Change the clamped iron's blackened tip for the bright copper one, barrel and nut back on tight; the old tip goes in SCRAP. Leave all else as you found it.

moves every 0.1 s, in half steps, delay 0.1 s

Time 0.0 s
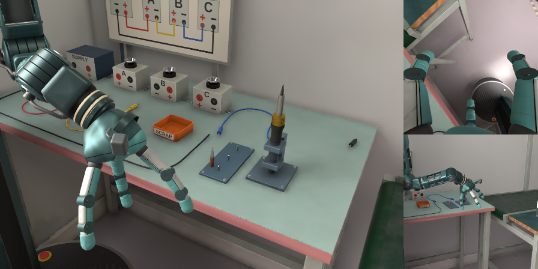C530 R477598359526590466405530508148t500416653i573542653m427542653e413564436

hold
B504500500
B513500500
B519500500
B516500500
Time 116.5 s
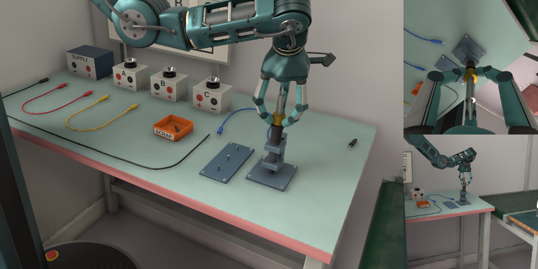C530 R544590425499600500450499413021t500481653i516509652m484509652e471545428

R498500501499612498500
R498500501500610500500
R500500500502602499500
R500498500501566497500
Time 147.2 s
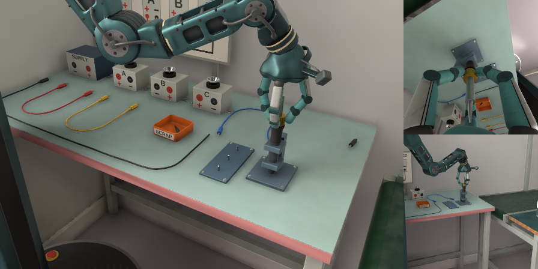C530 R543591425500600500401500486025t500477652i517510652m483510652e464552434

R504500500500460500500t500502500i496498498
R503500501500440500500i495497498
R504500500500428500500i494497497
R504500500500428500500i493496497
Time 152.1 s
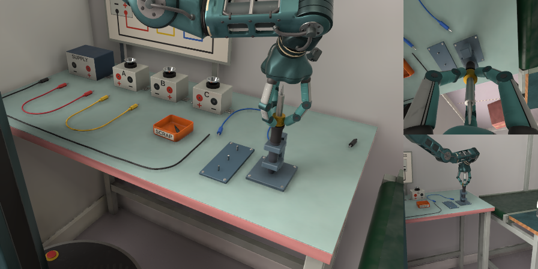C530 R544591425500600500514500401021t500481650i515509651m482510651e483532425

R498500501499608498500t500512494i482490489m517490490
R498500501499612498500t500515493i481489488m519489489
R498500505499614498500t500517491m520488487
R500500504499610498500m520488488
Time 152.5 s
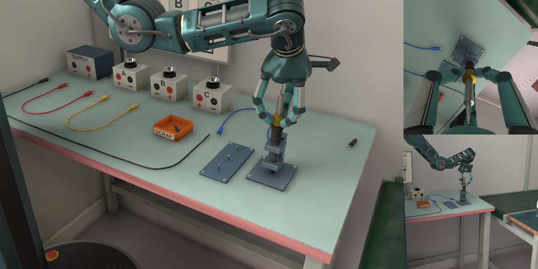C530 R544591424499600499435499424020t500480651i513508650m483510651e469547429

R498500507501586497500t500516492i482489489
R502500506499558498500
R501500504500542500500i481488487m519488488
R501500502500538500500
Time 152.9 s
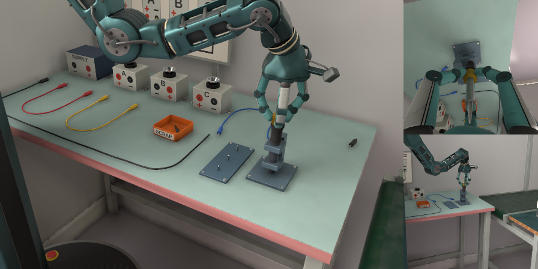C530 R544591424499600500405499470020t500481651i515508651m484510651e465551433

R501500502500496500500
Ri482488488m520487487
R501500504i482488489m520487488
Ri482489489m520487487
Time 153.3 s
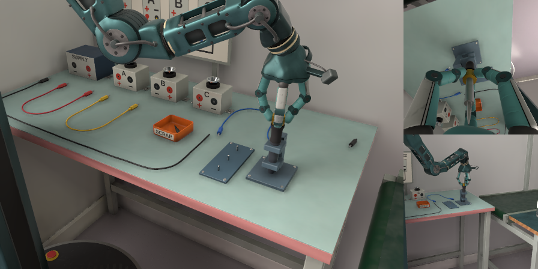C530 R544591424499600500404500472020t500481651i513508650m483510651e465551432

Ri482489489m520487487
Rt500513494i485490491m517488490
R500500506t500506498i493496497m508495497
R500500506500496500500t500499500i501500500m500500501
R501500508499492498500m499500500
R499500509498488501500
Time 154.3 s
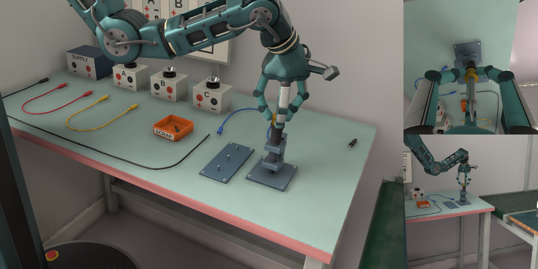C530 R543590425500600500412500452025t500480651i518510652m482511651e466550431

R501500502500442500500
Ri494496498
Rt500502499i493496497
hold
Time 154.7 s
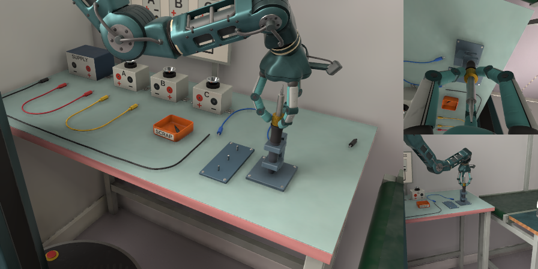C530 R544590425500600500427500432024t500480651i517510652m482511651e468548429

Rt500498501i498499499m499500501
R501500504501502502500t500497501i500500501m502499501
R501500502501504502500i501500500
R501500502500510500500t500498501m504498500
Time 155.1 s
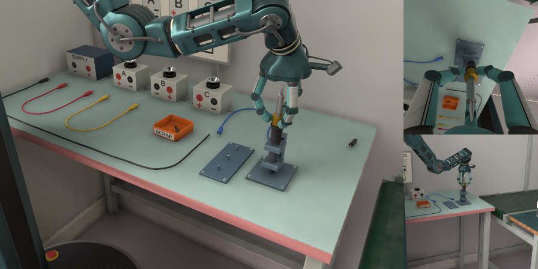C530 R544590425500600500427500432026t500478652i519511653m482510652e468548429

R501502502500518500500m504498500
R501502502500530500500t500505498i491495496m508495496
R500500500500540500500t500515493i480488489m518490489
R500500500499548498500t500522489i471483482m527485481
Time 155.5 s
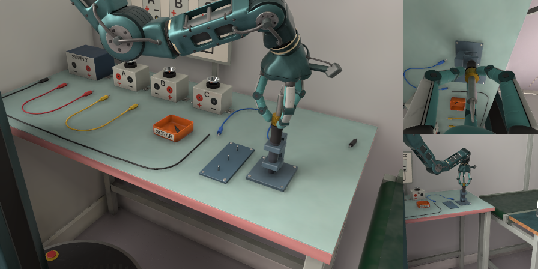C530 R543591425500600500414500449021t500481651i517510652m485509652e466550431

R501498502499552498500i472484481m527485481
R501498502498552501500
R501498502500550500500
R503498501499536498500
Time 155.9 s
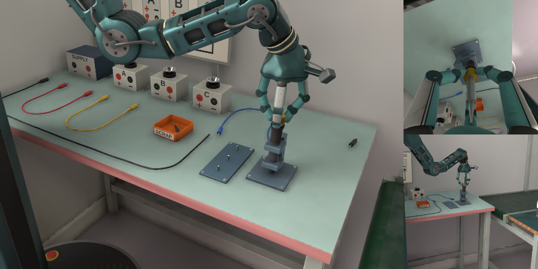C530 R543591425499600500402499479019t500481651i517510651m486508651e464552433

Rt500519490m523486483
hold
R503498497500502500500
R502500499500500500500
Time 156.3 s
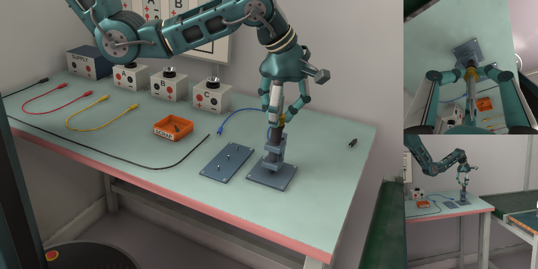C530 R543591426500600500401500490019t500481651i518510652m488507650e464552434

hold
Rm522488485
hold
R500500500500500500500
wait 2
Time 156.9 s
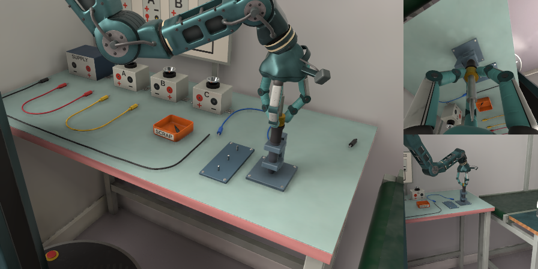C530 R543591426500600500401500489019t500481651i518510652m488507650e463552435

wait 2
R501500497t500511495i483490491m513493493
R503498497500500500500t500501500i498499500m501499500
R503498497500496500500t500499500i501500500m499500500
R503500497500490500500t500499500
R501500497500486500500i500500499
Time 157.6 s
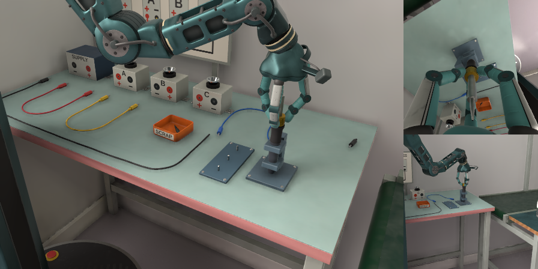C530 R543590426500600500401500486023t500480651i519511653m485509652e464552434

R501500497500476500500m501499499
R499502498500444500500
R499502498501412502500i499499500
R501500497501396502500m503498499
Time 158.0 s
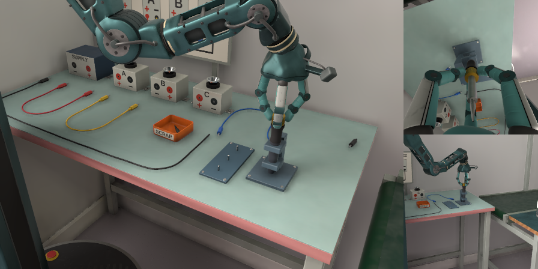C530 R543591425500600499410500456024t500480651i520511652m484509651e466550431

R502500499500392500500m503498499
R502500499502390499500m504498498
R502498499503392501500t500501499i499499499
R502498499501392502500
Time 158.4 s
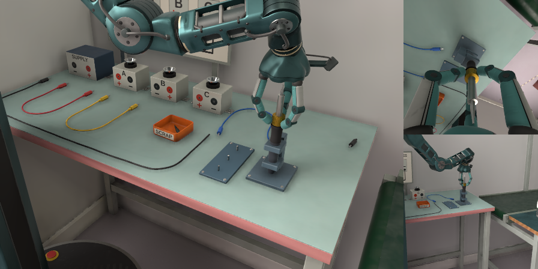C530 R543591425500600499459499409024t500480651i519511652m484509652e473543427

R503498501500398500500t500501500m505497497
R503498503502434499500
Rt500501500m506497497
R503498501
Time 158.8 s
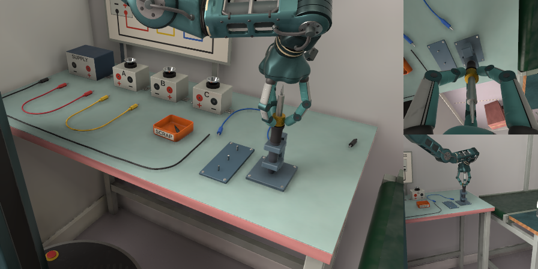C530 R543591425500600500524500403024t500480651i519511652m484510651e484531425

Rm507496496
Rt500499502i501501501m501500500
Rt500501502m499501501
R504498500498504501500t500502501m498501501
R504500499498510501500t500504500
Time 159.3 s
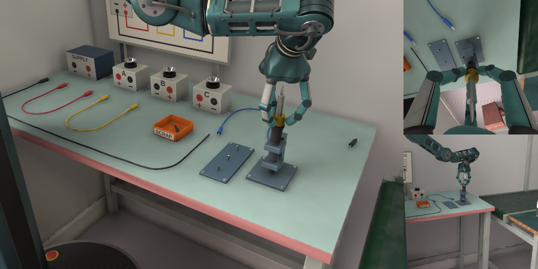C530 R543590425500600500525500403026t500481653i521512653m482511653e484531425

R502500499500516500500t500501499i498499499m502499499
R502500499500524500500t500510495i486492493m514492493
R502502499500534500500t500518491i477487487m524486486
R502500499500538500500t500515493i483490491m520489489
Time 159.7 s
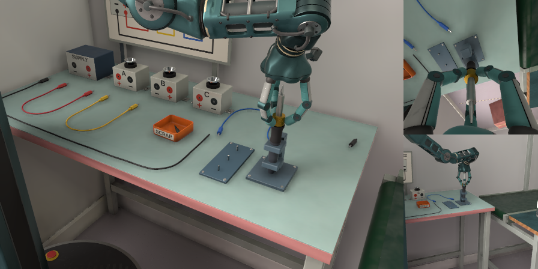C530 R544591425500600500511500401021t500483652i517510651m483510652e483532425

R500500500500540500500t500517491i481489489m523487486
R500500500500542500500t500520489i478487486m526485483
R500500500499538498500t500523487i474485483m529483479
R500500500499524498500t500526484i471484479m532481475
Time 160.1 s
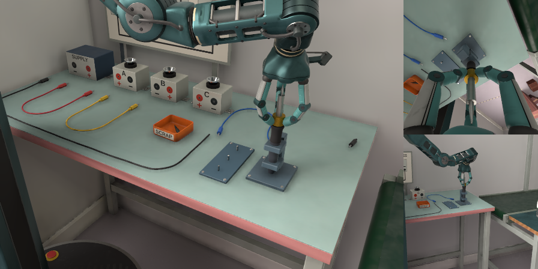C530 R544591425500600500479500402019t500483651i516509651m483510652e477539426

Rt500528482i468482475m535480471
Rt500528482i466481473m536479470
R502498495500502500500t500526483i465480472
Ri465480473
hold
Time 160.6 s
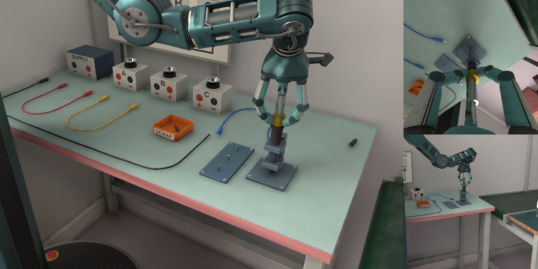C530 R544591426500600500475500403018t500486651i517510651m484509651e476540426

R502498495500506500500
R502498495500510500500
R500498496500512500500
R500498496500514500500
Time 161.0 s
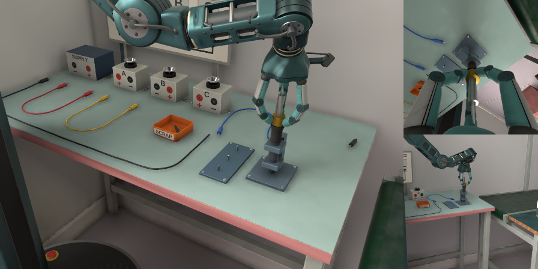C530 R544591426500600500470500404018t500486651i517510651m484509651e476541426

R500498496500514500500
R500498496499514498500i465481472
R500498496499514498500i465481472m537480470
R499498496500512500500i465481472m537480471
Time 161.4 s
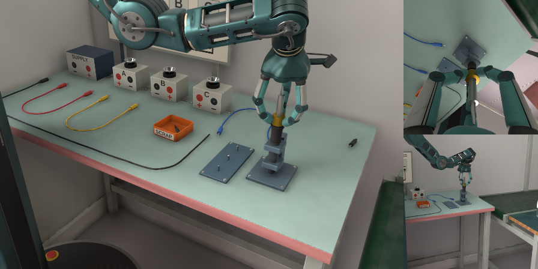C530 R544591426500600500463500407018t500486650i516509651m483510651e474542426

R499500496500508500500t500525484i465482472m537480471
Ri465482472m537480470
Ri465482472m538480470
Ri465482473m538480470
Rt500519489i472486481m530484479
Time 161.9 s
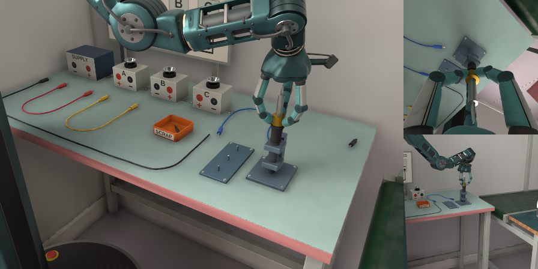C530 R544591426500600500459500409018t500486650i516509650m482510652e474543427

R496498495t500507497i490495495m512494495
R496496495t500499500i501500500m500500501
R497494497t500499500m499500500
R497488497498504501500t500499499i501501499m499500499
R497482499500508500500t500499499i501501499m499501499
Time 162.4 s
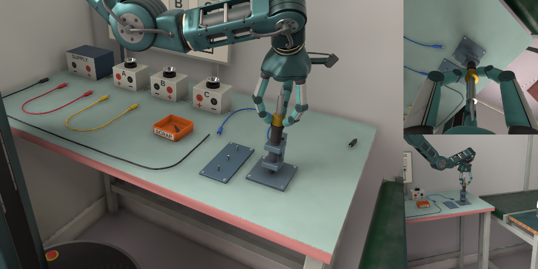C530 R544589425500600499458500409024t500482651i518510651m481511652e474543427

R498474501500512500500t500494499i505503500m496503499
R500464500500522500500t500485500i511506501m491505500
R500454500501530502500t500483502i512507502m490506501
R500448500501530502500t500489502i508505502
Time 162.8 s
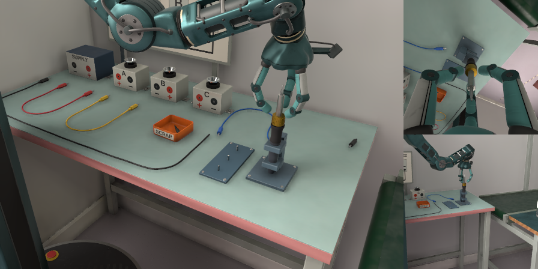C530 R544582425500600500444500417045t500469651i527515652m474515652e473543427

R500442500500524500500i504502501
R498436501499512498500t500499500m498501500
R498432501498502494500
R494436502496494484500
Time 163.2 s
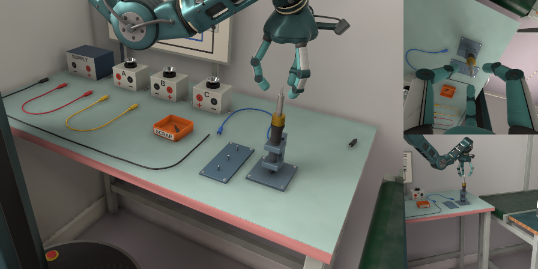C530 R544568425502600499436501423054t500465652i530518653m470518653e475542427

R486446503494490474500
R474456504493488471500
R464460505492488469500
R457470506493488471500
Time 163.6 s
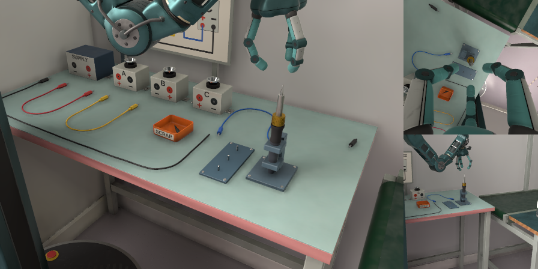C530 R539557426524597495443510418054t500465652i531518653m469518653e469547428

R455478506494490474500
R464486505498494484500
R475494503499496492500
R490498502
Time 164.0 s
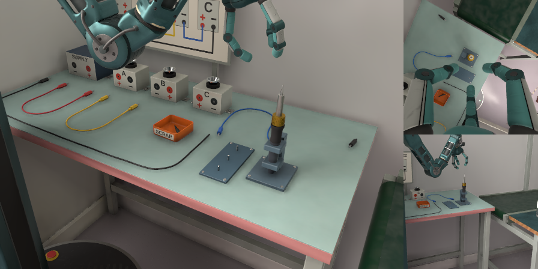C530 R532554427538593494450515415054t500465652i531518653m469518653e461553428

hold
hold
hold
hold
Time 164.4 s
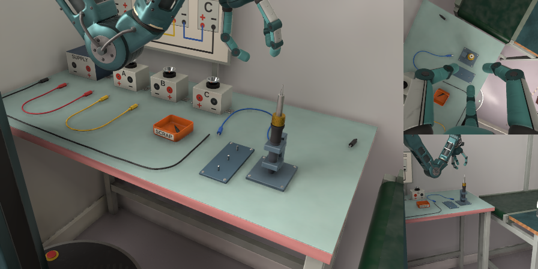C530 R532554427537593495450515415054t500465652i531518653m469518653e461553428

hold
hold
hold
hold
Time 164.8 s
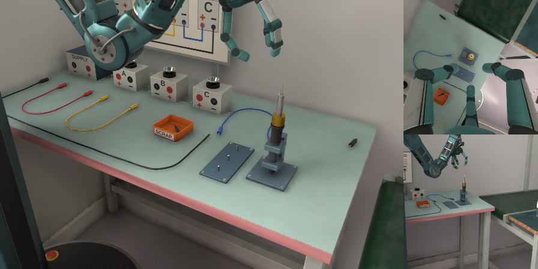C530 R532554427537593495450515415054t500465652i531518653m469518653e461553428

hold
hold
hold
hold
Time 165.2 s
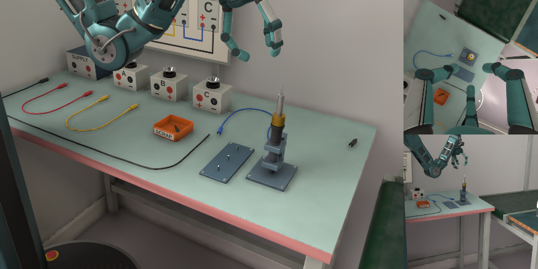C530 R532554427537593495450515415054t500465652i531518653m469518653e461553428

done
